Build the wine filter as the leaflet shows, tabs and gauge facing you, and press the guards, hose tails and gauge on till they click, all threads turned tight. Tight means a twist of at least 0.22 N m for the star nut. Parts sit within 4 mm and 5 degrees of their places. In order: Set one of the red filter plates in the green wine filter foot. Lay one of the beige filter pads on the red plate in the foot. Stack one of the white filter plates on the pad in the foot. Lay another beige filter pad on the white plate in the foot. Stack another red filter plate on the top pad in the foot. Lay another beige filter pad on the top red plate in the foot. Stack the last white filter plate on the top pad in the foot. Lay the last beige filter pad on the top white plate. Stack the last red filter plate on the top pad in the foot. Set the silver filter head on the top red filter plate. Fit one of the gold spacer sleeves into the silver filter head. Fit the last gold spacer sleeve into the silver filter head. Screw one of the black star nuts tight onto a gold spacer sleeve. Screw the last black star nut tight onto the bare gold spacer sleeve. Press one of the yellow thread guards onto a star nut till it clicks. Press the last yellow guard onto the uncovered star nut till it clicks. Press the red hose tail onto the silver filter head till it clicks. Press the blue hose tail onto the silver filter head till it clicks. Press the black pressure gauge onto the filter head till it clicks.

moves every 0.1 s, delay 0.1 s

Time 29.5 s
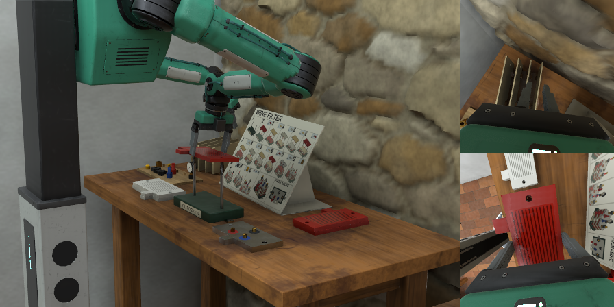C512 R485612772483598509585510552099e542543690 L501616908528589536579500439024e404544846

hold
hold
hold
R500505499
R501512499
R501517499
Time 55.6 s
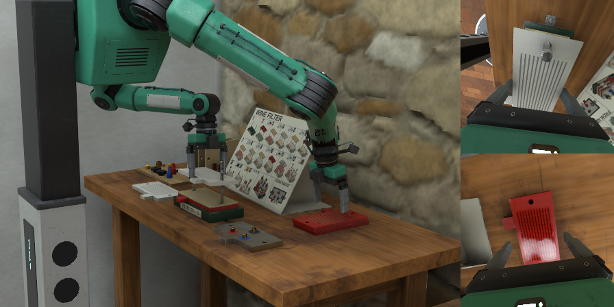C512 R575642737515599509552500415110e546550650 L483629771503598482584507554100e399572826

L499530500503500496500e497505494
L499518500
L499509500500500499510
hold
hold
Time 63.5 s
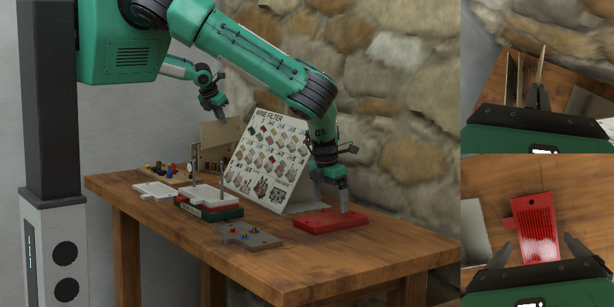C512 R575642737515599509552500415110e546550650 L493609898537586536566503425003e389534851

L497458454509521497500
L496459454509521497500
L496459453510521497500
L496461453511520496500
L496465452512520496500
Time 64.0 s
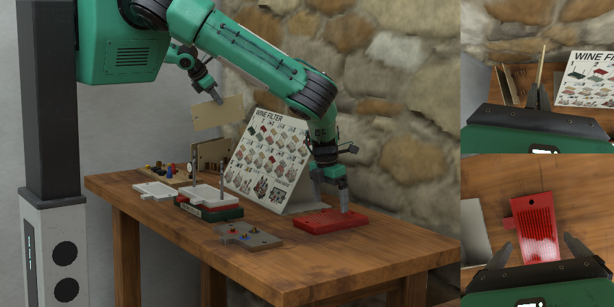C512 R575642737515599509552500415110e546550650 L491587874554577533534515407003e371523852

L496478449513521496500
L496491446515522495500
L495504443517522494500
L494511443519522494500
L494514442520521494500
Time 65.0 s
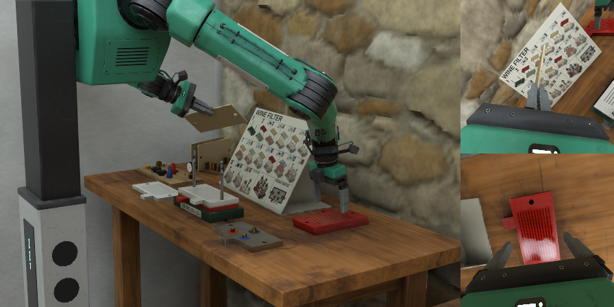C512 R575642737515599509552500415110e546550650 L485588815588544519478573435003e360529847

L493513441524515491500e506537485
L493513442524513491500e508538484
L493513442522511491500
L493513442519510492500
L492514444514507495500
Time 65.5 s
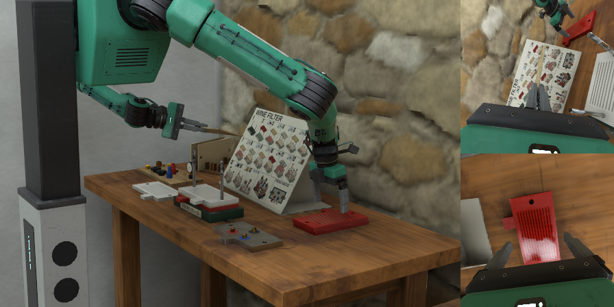C512 R575642737515599509552500415110e546550650 L481595787596524512480594473003e362550838

L492515450509504497500
L494516463504502498500
L497517477e507517486
L498517489e507510492
L499515497
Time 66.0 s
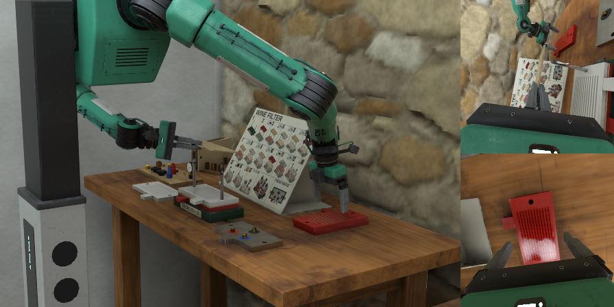C512 R575642737515599509552500415110e546550650 L478604764598516508484598489003e365565826

L499512500
L499507500501500500500
L499503499
hold
hold
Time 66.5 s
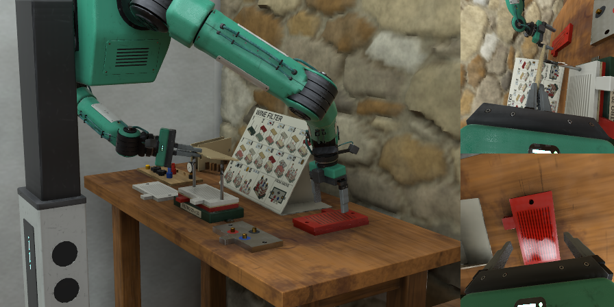C512 R575642737515599509552500415110e546550650 L478609764598516508484598490003e366567825

hold
hold
hold
L499500501
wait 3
L499502499
L499505499
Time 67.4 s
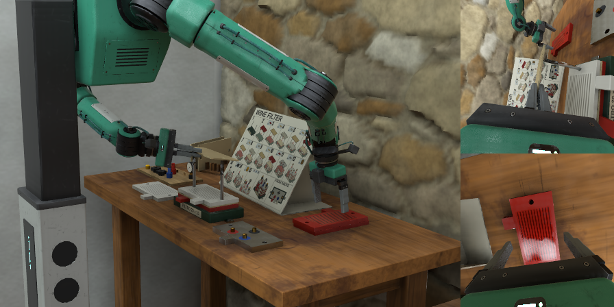C512 R575642737515599509552500415110e546550650 L478609765598517508484598490003e366567825

L497504498
L495502496
L496501497
L498503499
L499504499
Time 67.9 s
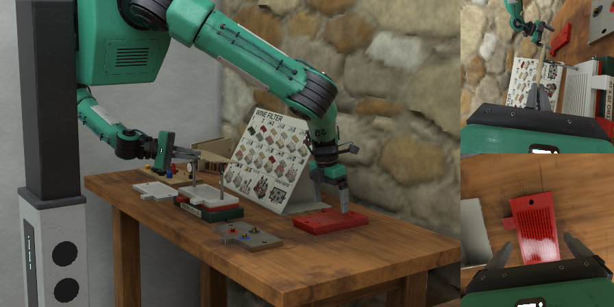C512 R575642737515599509552500415110e546550650 L478611764598516508485598490003e366568824

L500503500
hold
hold
hold
L501505500
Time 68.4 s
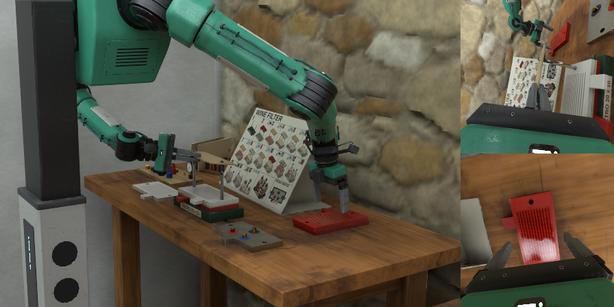C512 R575642737515599509552500415110e546550650 L478613764598517508484598490003e366568824

L502512500
L501517500
L501518500
L501515500
L501510500
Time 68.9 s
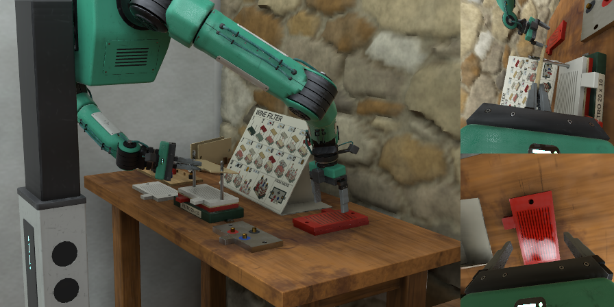C512 R575642737515599509552500415110e546550650 L478620764598516508484598490003e367570822

L501505501
hold
hold
R499504500 L501505501
R499508500 L501512500500500499500e507504498
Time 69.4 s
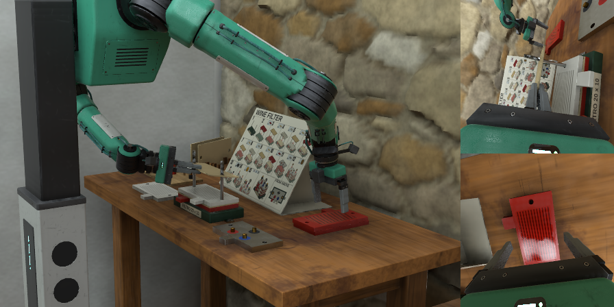C512 R575642737515599509552500415110e546550650 L478622764598516508484598490003e367571821

R499512500 L500520500e509507495
R500514500500500499500 L500526500501500499500e509509491
R499515499 L500525499e508510490
R498513499 L499521499e507508492
R499509500 L499513500
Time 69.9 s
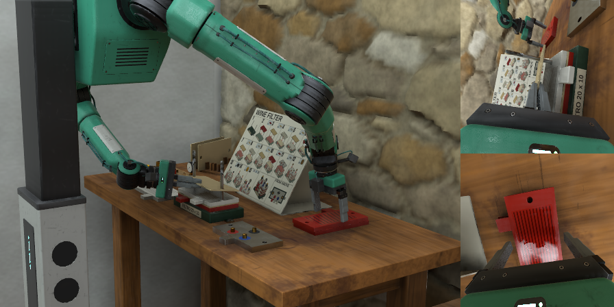C512 R575649737515598509552499415110e544553652 L478634764599515508486599491003e371575818

R500505500 L499507500
hold
hold
R499499499 L500499499
R499499499501501500480 L500499499500499499510
L500499499500499499507
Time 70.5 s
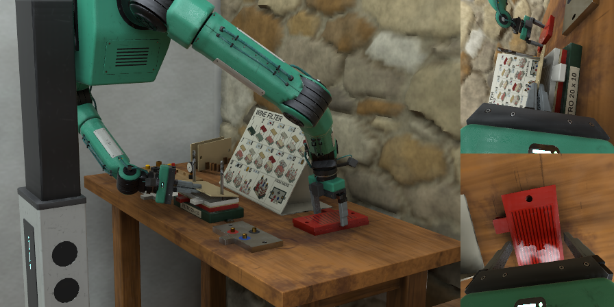C512 R575651737515598509552499415110e543554653 L478637764599515508486599491003e372576816

R499499500500500500500 L499499499500500500500
hold
hold
R499499499
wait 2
R499492499 L495499499
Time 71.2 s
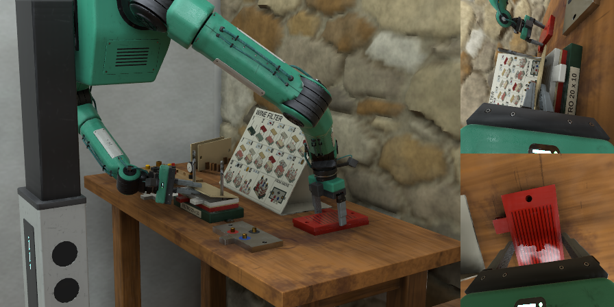C512 R575652737515598509552500414099e543554653 L478637764599515508486599490010e372576816

R498484500500499500500 L490497499
R496469502500497500500 L484491498
R491456502499495500500 L481483499
R486446504499493501500 L485471504498499501500
R482444506499491501500e514475493 L493460511495498502514
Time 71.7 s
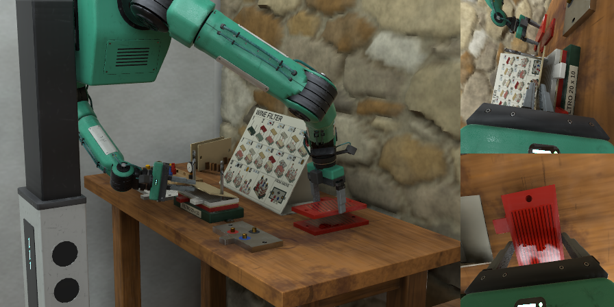C512 R573640738515598509555499417099e546549649 L472633764599515508486599490010e367573818

R480443508499489501500e514474496 L499453521492497503500
R479443508498489502500 L503452529490496504500
R479442508498489502500 L504452532488495504500e492465528
R477445508499487502500 L504455533487494504500e494463527
R470456510499484502500 L504464539485492505500
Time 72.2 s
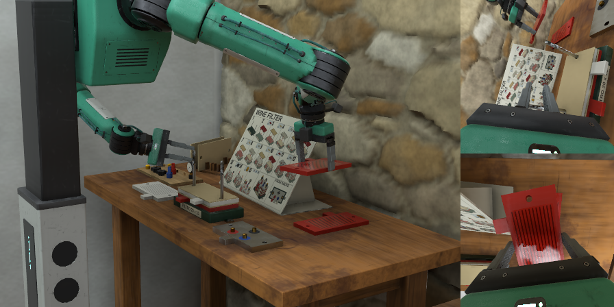C512 R563610742511599509570499429099e553536646 L472610776597523511480595474024e360558830

R462469513498479503500 L505475545483491506500
R452484518498474503500 L506488551481489507500
R446496521499471503500 L506499557480487507500
R442503521500469504500 L506505559480486507500
R442504521501469504500 L506507559480485506500
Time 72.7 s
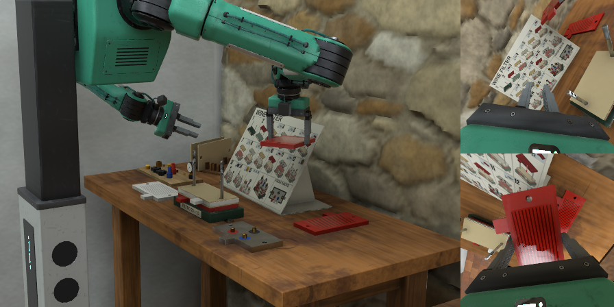C512 R541597750502600509593501464099e555532655 L475599801590540518478578441024e357539841

R441504520502468504500 L505507558480484506500
R442503520502469504500 L505507558481483507500e506482510
R442503520503470504500 L506506558482483506500e509484510
R443503520503471504500 L506507557482482506500
R444504520503475504500 L505507557483481506500
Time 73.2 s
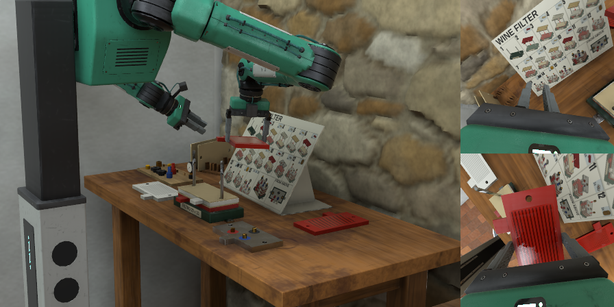C512 R513600761491599509598507516099e551537672 L478603831579556525490552415024e358528847

R447504519503480503500 L505506557484480505500
R458507514503488502500 L505506556484480505500
R471510509502494501500 L505506556485479505500
R485513503 L505506556486478504500
R495513500500499500500 L505507555487478504500
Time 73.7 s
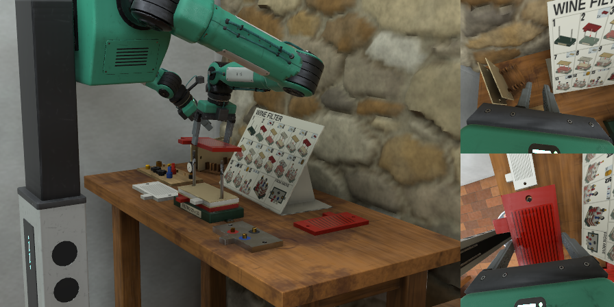C512 R486604772483598509585510552099e543542688 L482608866561573531523521405024e365526850

R500510498 L505506555488478504500e530505506
R500506498 L505506556489477504500
R500503499 L504505557490476504500
R500500499 L504506555490476504500
L503507548492479503500
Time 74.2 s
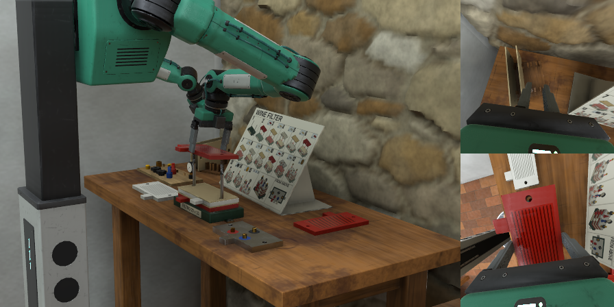C512 R484610772483598508585510552099e541545689 L485613897541584535560504420024e380529852

L503509537495483502500
L501508522498489502500
L500506509500495501500
hold
hold
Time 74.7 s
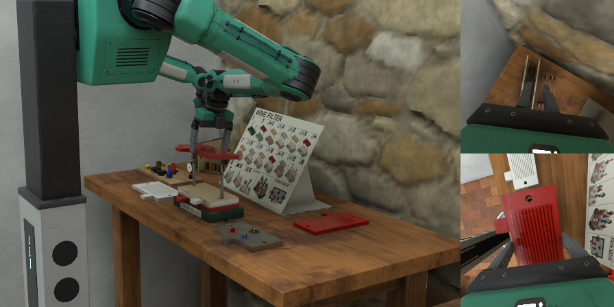C512 R485610772483598508585510552099e541544689 L487617915528589536579500438024e395534852

L499499498500500500500
hold
hold
hold
hold
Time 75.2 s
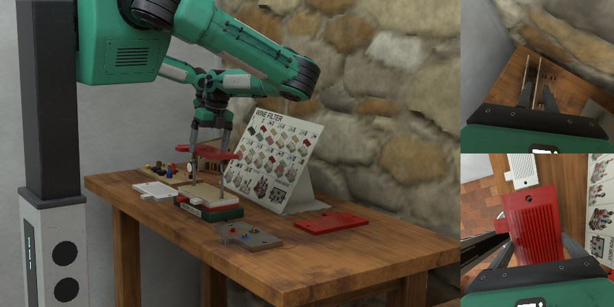C512 R485610772483598508585510552099e541544689 L487618915528589536579500439024e395534852

hold
L500497497
hold
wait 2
R500500498
R500502498
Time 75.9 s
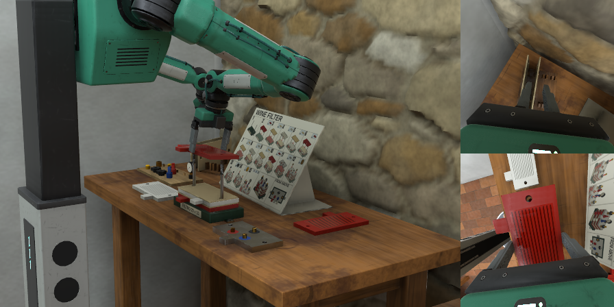C512 R485610772483598508585510552099e541544689 L487617915528589536579500439024e395534852

R499504498
R499504498
R499504498
R500503499
hold
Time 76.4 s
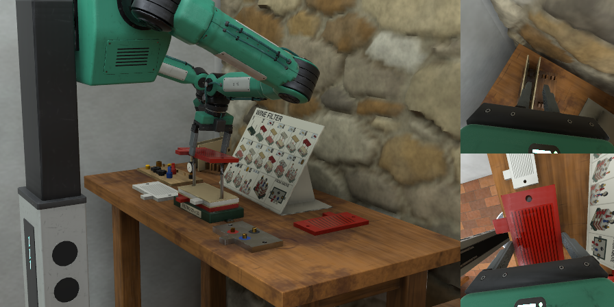C512 R484612772483598508585511552099e541546689 L487617915528589536579500439024e395534852

hold
hold
R500505498
R501512499
R501517499
R501518499501500500500
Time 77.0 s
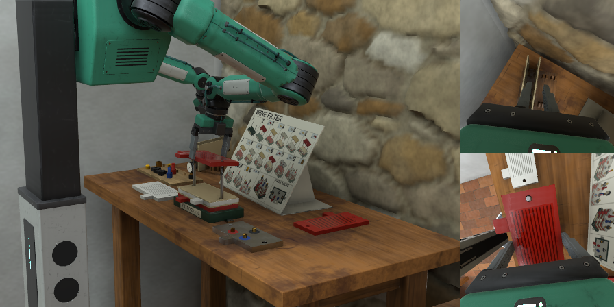C512 R485616772483598508585511552099e540547689 L487617915528589536579500439024e395534852

R501515499
R501510499
R501504500
hold
hold
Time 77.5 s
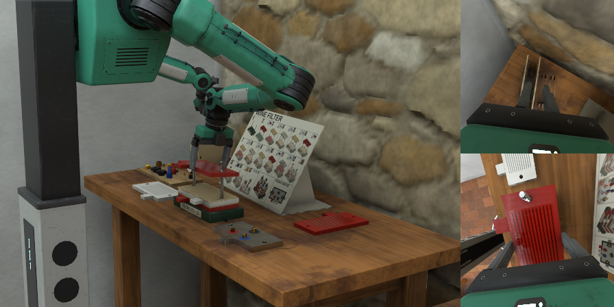C512 R485623772482598508585511552099e538550688 L487617915528589536579500439024e395534852

R501504500501500499500 L499504499
R501512499502500497500 L499511498
R500523499503500495500 L500522498
R500530499504500495500 L500529499
R499528498504500496500 L500530498e517514493
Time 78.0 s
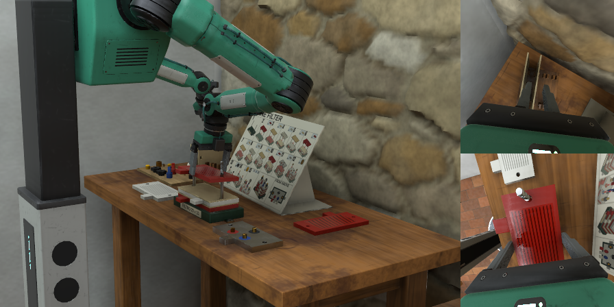C512 R485627772485598510585507552099e537553688 L486621915528589536579500438024e397537850

R499522498503500497500 L500524498e516511493
R499513498501500498500 L500514498501500500500
R499506498 L498507498
L499502498
hold
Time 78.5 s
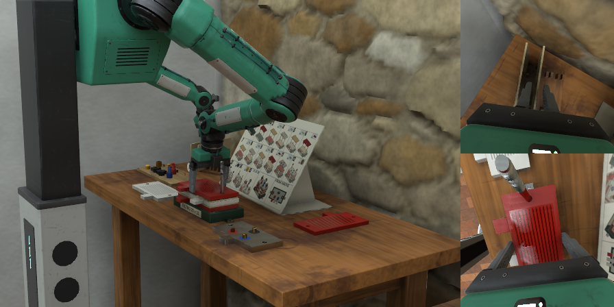C512 R485639772491599514585500552099e533557688 L487634915528589536579500438024e402542848

hold
R500499499500500500511 L499498499500500500476
hold
L499498498
hold
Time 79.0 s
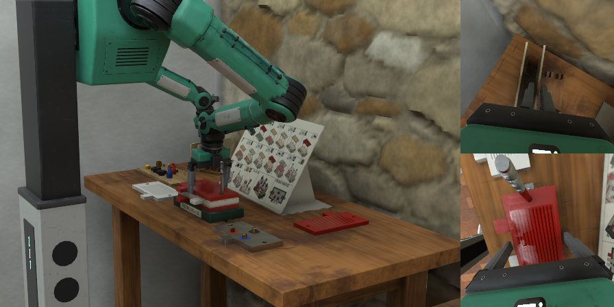C512 R485639772491599514585500552110e533557688 L487635915528589536579500438003e403542848

hold
hold
R500491498 L499492498
R501481498 L499484498
R505467496500503500500 L500472498
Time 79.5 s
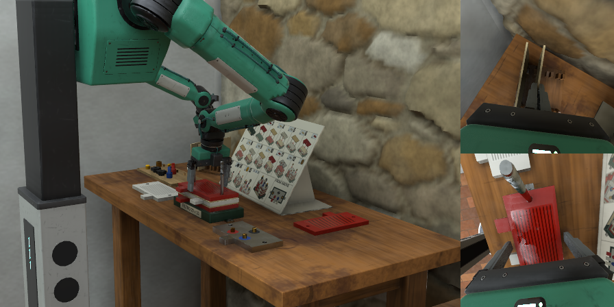C512 R485637772491599514585500552110e533557688 L486633915528589536579500438003e402542848

R512458493500506500500e518479494 L500463495501501500500
R524455490499512500500 L499458486502506499500
R534458486498517500500 L499460474503511498500
R539460484498519500500 L498463463505517498500
R542463483498520500500 L498465454507521498500
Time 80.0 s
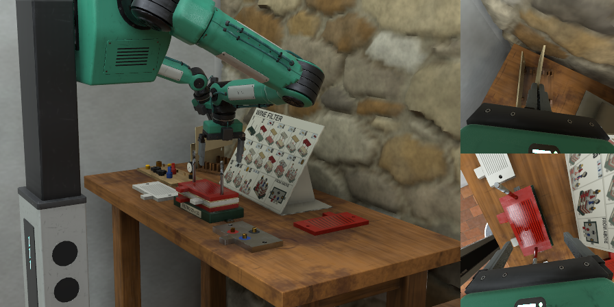C512 R494618768494599514593501537110e543547681 L486616910532587536574501432003e390533852

R545473482498522499500 L498466449509522497500e467478503
R547486481498524499500 L498467448510523496500
R548503480499524500500 L498467449510523496500
R549518480499524499500 L499468449511522497500
R549527480499524499500 L499469448512521496500
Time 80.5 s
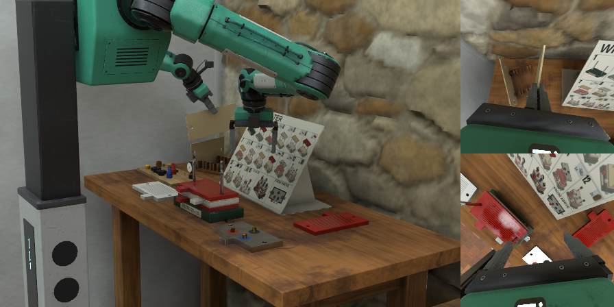C512 R521608758500599512600501492110e550540666 L485596882553578533538513409003e370521853

R549529481500525499500 L498472447513521496500
R548530481501524499500 L497482446514522496500
R547530481501524499500 L498492443516522495500
R548529481501524498500 L498501442518521494500
R547530481501524498500e496507491 L497507442518521494500
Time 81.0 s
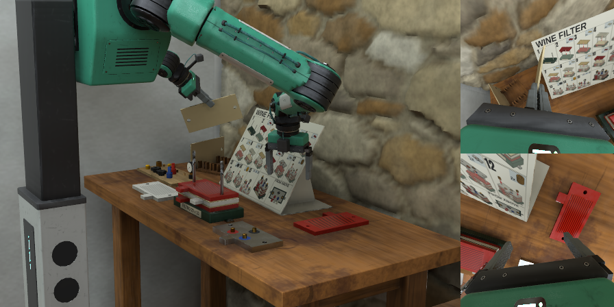C512 R548624748507599511585500448110e549545653 L484587853571565528503537407003e360516851

R548530481502524498500 L497509441519520494500
R547529481502523499500 L497509441520519494500
R541528483502520499500 L497508441521518493500
R532526487502516498500 L497508441522518492500e506528493
R519518492501510498500 L497508441523516492500e508531492
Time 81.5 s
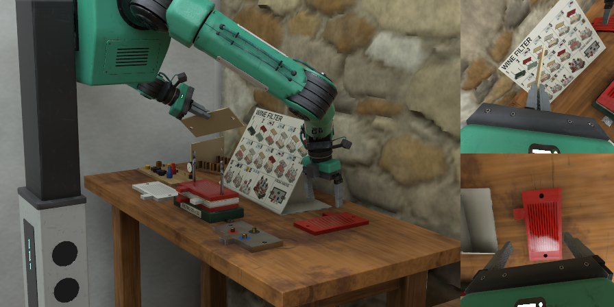C512 R570639740513599510560500420110e546550649 L483591825585549521481566427003e358526847

R508511496500504499500 L496508441523515492500
R502504499500501500500 L496507441523514491500
L496508441523513491500
L495508441522511492500
L495509441519509493500e513538480
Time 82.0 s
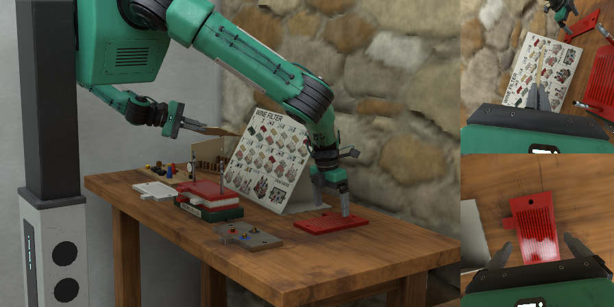C512 R576645737515599509552500414110e544553651 L481596790596525512479593471003e362545841

L495510444513506495500e514537479
L496511450508503497500e512534478
L496513463504502498500
L497515477
L498516489
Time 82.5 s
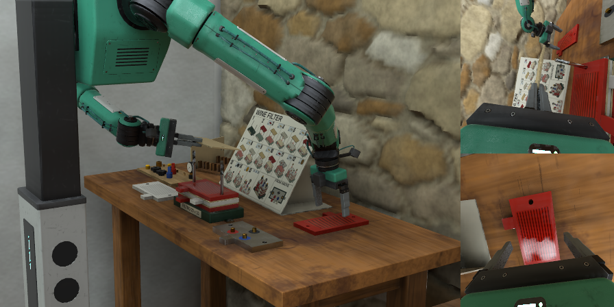C512 R576645737515599509552500415110e544552651 L478602765598516508485598490003e367563829

L499515497
L499511500
L499507500
hold
hold
